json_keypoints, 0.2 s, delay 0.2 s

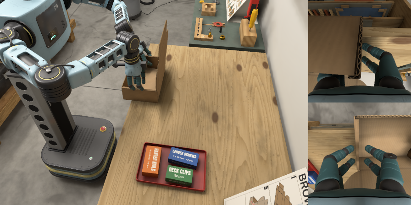R 501 -106 947, 11 5 -99, -3 100 4, 23, tips 19 -20 131, 19 20 131, -19 19 131, -19 -20 131. L 491 128 876, 51 -6 -86, 1 100 -6, 5, tips 19 11 130, 19 -10 129, -19 -10 129, -19 11 129. Base. Camera 735 -869 1675, -15 67 -73, 98 19 -2
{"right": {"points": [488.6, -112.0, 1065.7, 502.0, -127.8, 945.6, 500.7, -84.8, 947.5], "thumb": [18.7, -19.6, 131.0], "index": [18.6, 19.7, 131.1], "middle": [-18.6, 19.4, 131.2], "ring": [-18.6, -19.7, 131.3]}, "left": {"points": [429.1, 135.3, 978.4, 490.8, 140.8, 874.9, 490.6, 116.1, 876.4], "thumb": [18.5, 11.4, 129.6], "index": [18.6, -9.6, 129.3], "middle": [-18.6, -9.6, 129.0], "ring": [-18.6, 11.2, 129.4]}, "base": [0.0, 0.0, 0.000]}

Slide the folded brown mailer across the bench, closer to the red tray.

{"right": {"points": [488.1, -114.3, 1015.8, 501.1, -131.4, 895.8, 499.8, -88.4, 897.2], "index": [18.6, 19.3, 130.9], "middle": [-18.6, 19.5, 131.2], "ring": [-18.6, -20.1, 131.2]}, "left": {"points": [429.1, 135.4, 978.1, 490.9, 138.7, 874.8, 490.8, 118.7, 876.0], "thumb": [18.5, 5.2, 127.0], "index": [18.6, 0.8, 124.5], "middle": [-18.6, 1.9, 123.2], "ring": [-18.6, -2.0, 123.0]}}
